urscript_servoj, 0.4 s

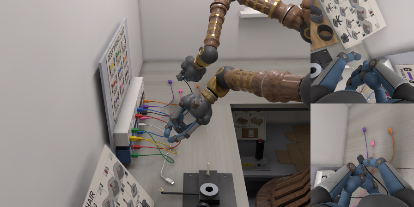R joints 33 111 -115 120 62 -94 -40, 694 -250 158, 49 -56 -67, -44 51 -74, 0, tips 0 27 137, 13 5 178, 0 -26 94, -12 5 178. L joints 71 108 -98 136 45 -79 -74, 672 412 244, 68 38 -63, 55 31 77, 0, tips 0 -27 137, 17 0 179, 0 26 93, -17 0 179. Torso joints 190. Base. Camera 508 1443 962, 17 -86 -49, -98 -17 -6
servoj([0.5695, 1.9306, -2.0032, 2.1029, 1.0884, -1.6394, -0.7060]) # right
rq_move(255) # right
set_thumb([0.000, 0.027, 0.137]) # right
set_index([0.013, 0.005, 0.178]) # right
set_middle([0.000, -0.026, 0.094]) # right
set_ring([-0.012, 0.005, 0.178]) # right
servoj([1.2440, 1.8883, -1.7132, 2.3692, 0.7878, -1.3850, -1.2992]) # left
rq_move(255) # left
set_thumb([0.000, -0.027, 0.137]) # left
set_index([0.017, 0.000, 0.179]) # left
set_middle([0.000, 0.026, 0.093]) # left
set_ring([-0.017, 0.000, 0.179]) # left
set_torso([0.190])
set_base([0.000, 0.000, 0.0000])

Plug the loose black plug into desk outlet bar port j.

servoj([0.6723, 1.8985, -1.9131, 2.1560, 0.9058, -1.5261, -0.9694]) # right
set_thumb([0.000, 0.035, 0.121]) # right
set_index([-0.007, 0.004, 0.165]) # right
set_middle([0.000, -0.025, 0.110]) # right
set_ring([0.008, 0.004, 0.165]) # right
servoj([1.2444, 1.8908, -1.7094, 2.3687, 0.7925, -1.3851, -1.3007]) # left
set_thumb([0.000, -0.034, 0.122]) # left
set_index([0.018, -0.001, 0.178]) # left
set_middle([0.000, 0.024, 0.109]) # left
set_torso([0.188])
set_base([0.000, 0.000, 0.0003])
